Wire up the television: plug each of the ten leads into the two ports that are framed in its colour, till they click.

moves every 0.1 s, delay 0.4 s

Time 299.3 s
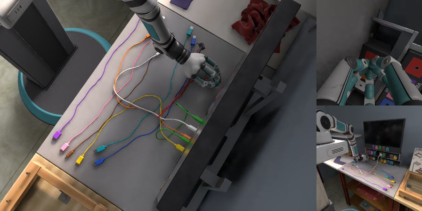C576 R558807351581531450491423437004t500490645i509497644m506508644r495508644l491497644e472692387

hold
Ri499500500m499500499r500499499
R499499500
hold
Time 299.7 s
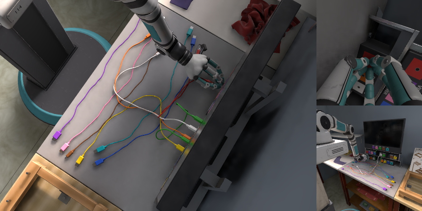C576 R560807349581531450491423437011t500487647i513496646m509511647r493511647l488496647e471692386

R498497500t500498500i502499500m501502500r498502500l498499500
R496490500t500495500i505498500m503505500r496505500l495498500
R494481501500499501500t500492500i509497500m505507500r495507500l492497500
R488474504501498501500t500491500i509497500m505507500r495507500l492497500
R484469505501498501500t500494500i506498500l494498500
R488464501501498502500
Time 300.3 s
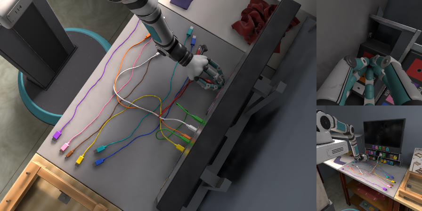C576 R560806349581531450491423437012t500486647i513495647m508511646r492511646l486496647e472691385

R492461497502497504500
R487468494504495507500
R479476494505492509500
R472480496505491510500
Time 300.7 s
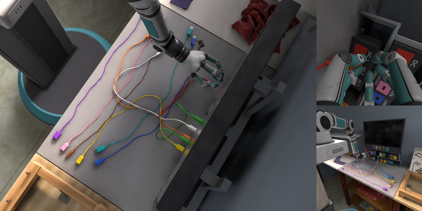C576 R555795350581533453494424436030t500476646i522493646m513518646r487518646l478493647e473674384

R469481498505490511500
R468481500505490511500
R468480500504490511500
R469480500504490512500
